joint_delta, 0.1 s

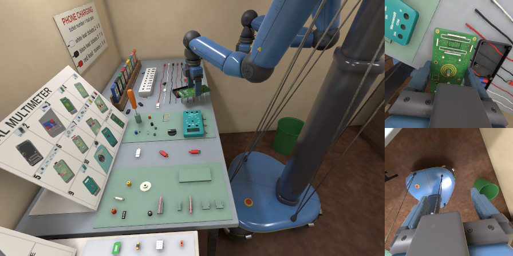R joints 10 -26 131 0 -105 -10, 267 -250 98, 0 0 -100, 0 -100 0, 94. L joints -30 12 88 0 -100 76, 452 0 63, 0 0 -100, 72 -70 0, 74. Torso joints 756. Base. Camera 153 751 509, 30 -70 -65, -93 -36 -4

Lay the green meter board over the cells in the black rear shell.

R499499501500500501500 L483529446503528529494 B500500500
